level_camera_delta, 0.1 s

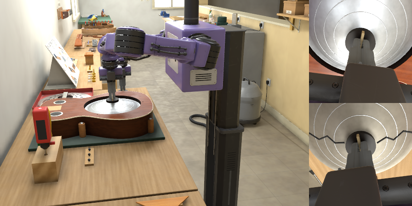R -182 509 1742, 1 100 0, -99 1 -16, 3. L -189 429 1361, 0 100 1, -99 0 -17, 3. Base. Camera 552, -1 32 95, 100 2 0

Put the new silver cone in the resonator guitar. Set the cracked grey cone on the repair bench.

R500501500500500500497 L500506500500500500497 B500500500
